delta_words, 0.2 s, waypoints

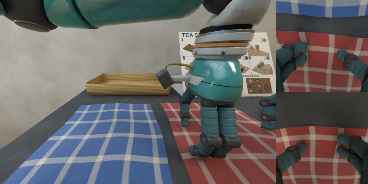R 305 153 134, 0 100 0, -3 0 -100, 50, tips 0 -34 145, 12 33 147, -12 33 147. L 113 152 144, 0 100 0, 3 0 100, 50, tips 0 34 145, 12 -33 146, -12 -33 147. Base. Head 0 23. Camera 975, 0 39 92, 100 0 0

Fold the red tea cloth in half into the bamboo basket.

R down 2 open 1t500500500i500500500m500500500 L down 4 open 1t500500500i500500500m500500500 B500500500 E500500
